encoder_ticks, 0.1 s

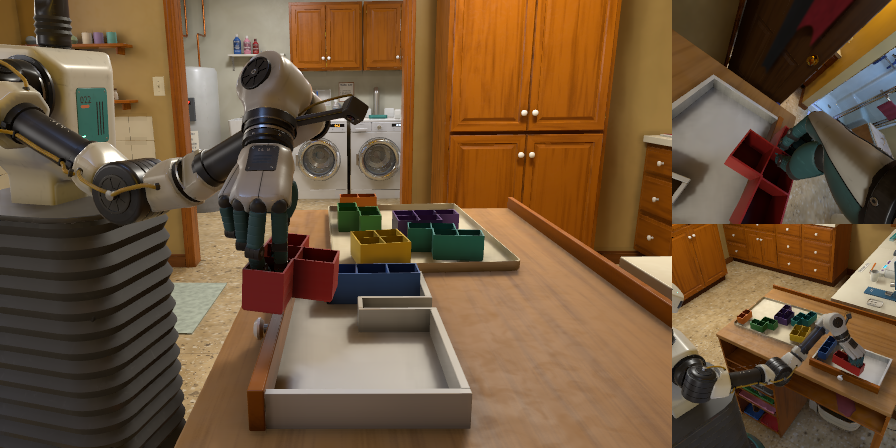R joints 63 5 60 -34 -104 61, 625 -378 120, 0 0 -100, 20 -98 0, 0, tips 14 40 123, 21 51 125, 2 50 124, -10 40 62, -21 38 54. Torso joints 289. Base. Camera 846 -906 314, -26 93 -25, 96 27 -1
2759,2108,2734,1664,863,2747,0,14,40,123,21,51,125,2,50,124,-10,40,62,-21,38,54,289,0,0,2048

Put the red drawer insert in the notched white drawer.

2760,2107,2734,1663,863,2747,0,19,68,109,20,36,118,5,39,117,-10,40,63,-20,38,54,289,0,0,2048
